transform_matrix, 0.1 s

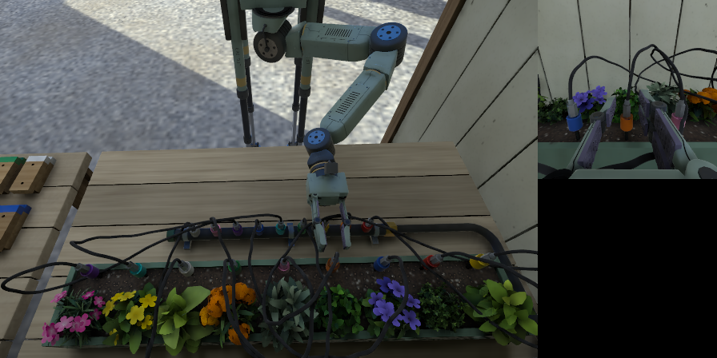R 921 103 187, 100 0 0, 0 -100 0, 36. Base. Camera 1123 -18 716, -56 -1 -83, 1 100 -2
matrix: 0.005 -0.002 1.000 0.921 0.001 -1.000 -0.002 0.103 1.000 0.001 -0.005 0.187; gripper: 0.036
base: 0.000 0.000 0.000

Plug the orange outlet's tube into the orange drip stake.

matrix: 0.004 -0.002 1.000 0.893 0.000 -1.000 -0.002 0.104 1.000 0.000 -0.004 0.213
